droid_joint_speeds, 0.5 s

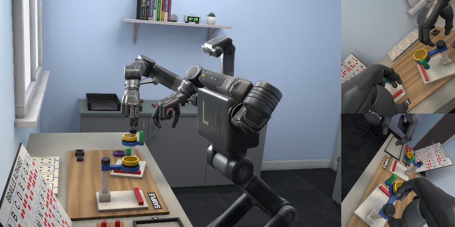R joints 125 45 -104 111 117 -53 -9, 433 -74 211, 1 0 -100, 34 94 0, 44, tips 14 17 124, 24 76 125, 6 76 125, -10 40 66, -21 39 60. L joints 138 51 -98 131 93 -77 67, 376 134 258, 0 1 -100, -97 26 0, 40, tips 15 -19 124, 24 -74 125, 6 -74 125, -10 -41 66, -21 -39 60. Torso joints 228. Base. Camera 973 1408 669, -42 -87 -25, -91 41 7

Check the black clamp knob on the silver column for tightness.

[0.00, 0.00, 0.00, 0.00, 0.00, 0.00, 0.00, 0.54, 0.000, 0.000, 0.000, 0.000, 0.000, 0.000, 0.000, 0.000, 0.000, 0.000, 0.000, 0.000, 0.000, 0.000, 0.000, -0.02, 0.08, 0.03, 0.00, 0.05, 0.04, -0.20, 0.58, 0.000, 0.000, 0.000, 0.000, 0.000, 0.000, 0.000, 0.000, 0.000, 0.000, 0.000, 0.000, 0.000, 0.000, 0.000, 0.000, 0.000, 0.000, 0.000]
